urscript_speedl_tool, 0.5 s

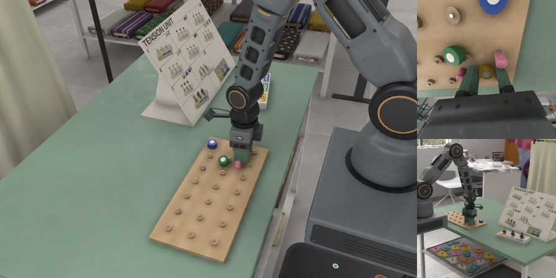R 67 668 758, -1 100 -1, 29 1 96, 36. Base. Camera 701, -3 63 77, 100 4 0

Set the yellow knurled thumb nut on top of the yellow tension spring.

speedl(in_tool([0.000, 0.000, 0.001, 0.00, 0.00, 0.00]), a=5)
rq_move(195)
set_base([0.000, 0.000, 0.000])
